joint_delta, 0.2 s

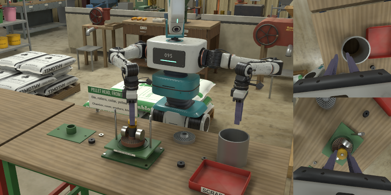R joints 96 -2 -93 50 97 -91 110, 560 11 190, 0 0 -100, 85 52 0, 40. L joints 107 99 -97 120 93 -100 -65, 307 461 189, 0 0 -100, 100 6 0, 34. Torso joints 383. Base. Camera 1768 793 879, -80 -47 -37, -50 87 -1

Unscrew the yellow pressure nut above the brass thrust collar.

R494501515503487493218460 L500501500501500500500500 B500500500
